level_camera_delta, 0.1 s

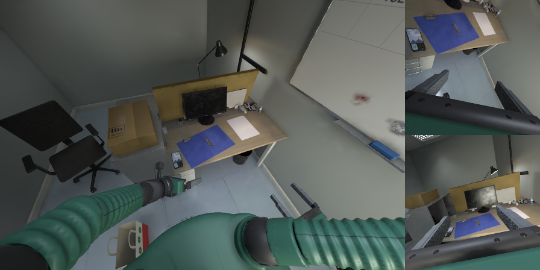R 358 615 189, -41 7 91, 91 1 41, 110. L -68 630 255, 48 73 48, 88 -38 -29, 110. Base. Head -20 50. Camera 1790, 0 77 64, 100 0 0

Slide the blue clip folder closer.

R500519501 L500518500500500500500 B500500500 E500500
